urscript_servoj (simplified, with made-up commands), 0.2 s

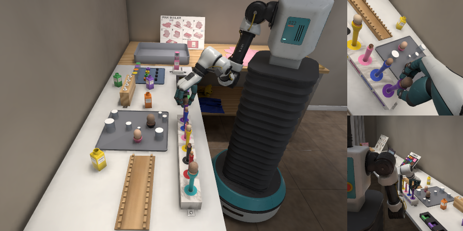R joints 9 10 119 -13 -96 34, 437 -328 133, 2 0 -100, 79 -61 2, 20, tips 15 29 124, 24 65 125, 6 64 125, -10 43 56, -22 42 51. Torso joints 375. Base. Camera 1169 5 620, -72 -39 -57, -49 87 3
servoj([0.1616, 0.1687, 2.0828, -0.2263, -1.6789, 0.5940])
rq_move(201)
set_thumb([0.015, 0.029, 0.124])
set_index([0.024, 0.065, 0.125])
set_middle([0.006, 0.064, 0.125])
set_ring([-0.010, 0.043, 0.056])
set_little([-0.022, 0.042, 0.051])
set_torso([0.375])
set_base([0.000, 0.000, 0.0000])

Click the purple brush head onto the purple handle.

servoj([0.1591, 0.1675, 2.0796, -0.2255, -1.6774, 0.5944])
rq_move(175)
set_thumb([0.015, 0.023, 0.124])
set_index([0.024, 0.073, 0.125])
set_middle([0.006, 0.071, 0.125])
set_ring([-0.010, 0.042, 0.057])
set_base([0.000, 0.000, -0.0001])
